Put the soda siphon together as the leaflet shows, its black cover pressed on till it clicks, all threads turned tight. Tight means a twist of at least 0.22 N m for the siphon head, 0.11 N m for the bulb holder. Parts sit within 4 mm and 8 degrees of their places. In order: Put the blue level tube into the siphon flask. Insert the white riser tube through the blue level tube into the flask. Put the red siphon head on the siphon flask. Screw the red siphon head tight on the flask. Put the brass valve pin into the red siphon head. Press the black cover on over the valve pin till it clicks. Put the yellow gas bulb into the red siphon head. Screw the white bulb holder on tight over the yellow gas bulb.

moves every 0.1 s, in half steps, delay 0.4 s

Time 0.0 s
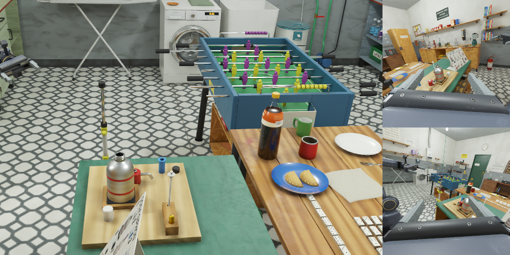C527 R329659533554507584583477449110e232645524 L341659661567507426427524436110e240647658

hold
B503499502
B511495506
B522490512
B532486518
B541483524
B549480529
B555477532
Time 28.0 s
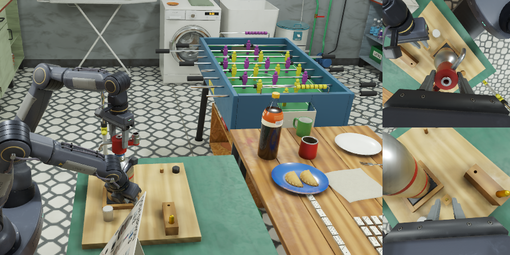C527 R459737564523587543589500454028e388645504 L444694590500600500423499564052e376646627

hold
L498500499
L498502499
L498506499
L498506499
L499506502
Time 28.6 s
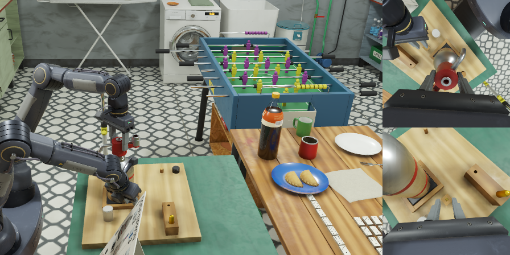C527 R459737564522587543589500454028e388645504 L444696591500600500423500563052e376646627

L497508501
hold
L499508502500500500500
hold
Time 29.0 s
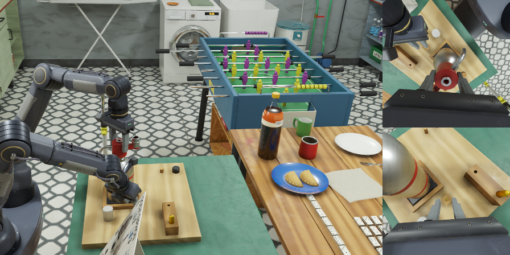C527 R459737564522587543589500454028e388645504 L444697590500600500423499563052e376646627

hold
L499504502
L499500502
L499498502
L500498500
hold
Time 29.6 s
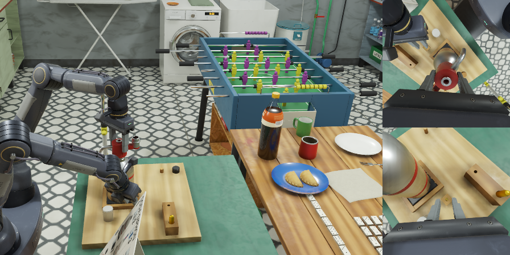C527 R459737564523587543589500454028e388645504 L444697590500600500423500563052e376646627

L497498501
hold
L496498501
hold
L494498498
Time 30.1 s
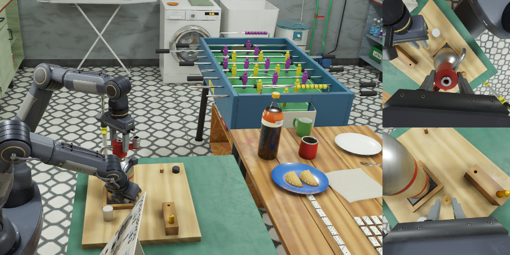C527 R459737564522587543589500454028e388645504 L445697590500600500423499563052e376646627

hold
L499498497
hold
L501498498
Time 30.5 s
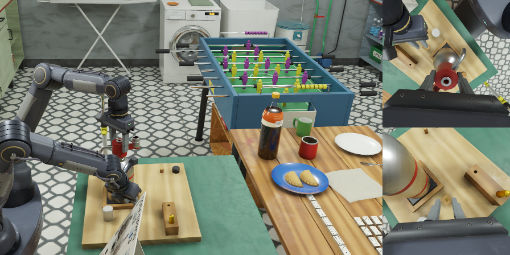C527 R459737564522587543589500454028e388645504 L444697591500600500423500563052e376646627

hold
L500498500
L497502501
L497506501
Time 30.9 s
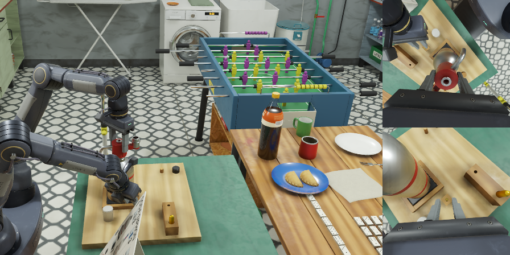C527 R459737564523587543589500454028e388645504 L444697590500600501423499563052e376646627

L498504499
hold
hold
L498500499500522500500
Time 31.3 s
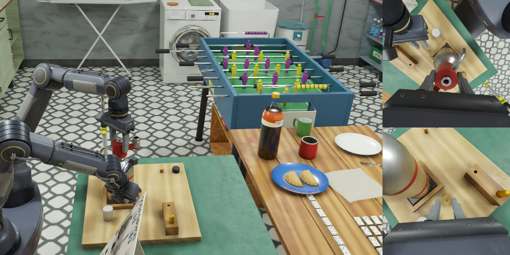C527 R459737564523587543589500454028e388645504 L444698591500600500423499563052e376646627

L498500499500548500500
L498500499500574500500
L498502499500596500500
L498502499500608500500
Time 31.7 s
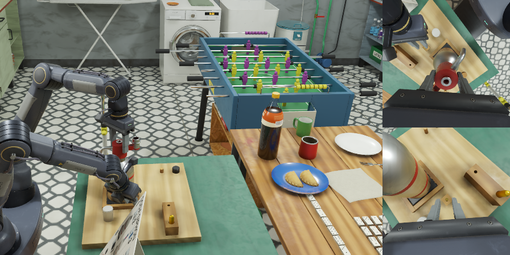C527 R459737564523587543589500454028e388645504 L444698590500600500423500564052e376646627

L498502499500610500500
L498502499500610500500
L498502499500610500500
L498502499500610500500e516514517
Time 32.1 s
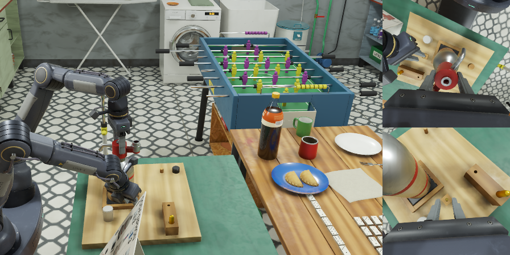C527 R459737564522587543589500454028e388645504 L444698590500600500465500594052e377647629

L498502499500608500500
L498502499500608500500
L498502499500608500500
L498502499500608500500
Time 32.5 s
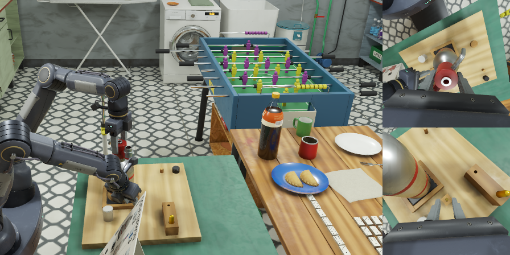C527 R459737564523587543589500454028e388645504 L444698591500600500544500590052e379649632

L498502499500610500500
L498502499500608500500e518518516
L498502499500608500500
L498502499500608500500
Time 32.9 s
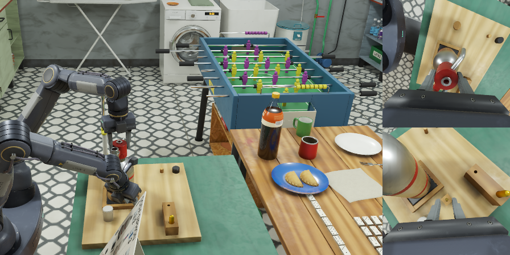C527 R459737564523587543589500454028e388645504 L444698591500600500595500530052e381651635

L498500499500610500500
L498500499500610500500
L498500499500608500500
L498500499500608500500e519522512
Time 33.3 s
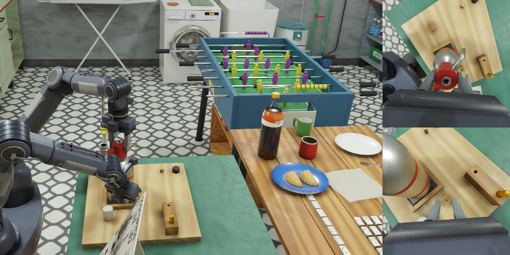C527 R459737564523587543589500454028e388645504 L444698591500600500587500451052e384654638

L498500499500606500500
L498500499500592500500
L498500499500570500500
L498500499500538500500
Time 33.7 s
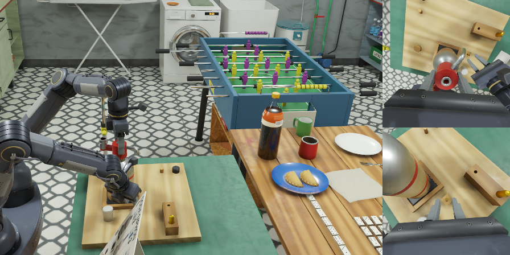C527 R459737564523587543589500454028e388645504 L445698591500600500524500403052e387657640

hold
L498500499500502500500
hold
L498502499500500500513
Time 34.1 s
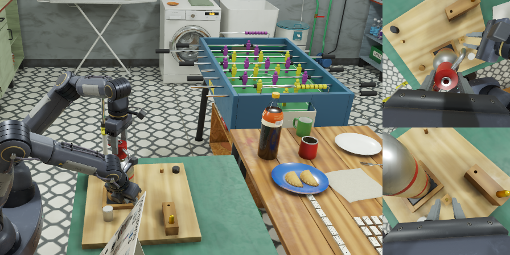C527 R459737564523587543589500454028e388645504 L445699590500600500458500409052e390661642

hold
hold
hold
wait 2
L497490501500498500500
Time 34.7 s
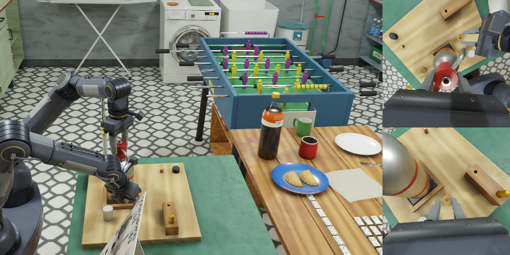C527 R459737564523587543589500454028e388645504 L445699590500600500453500412052e390661642

L497458501500486500500
L496430499500472500500
L496448499500450500500
L498480499500430500500
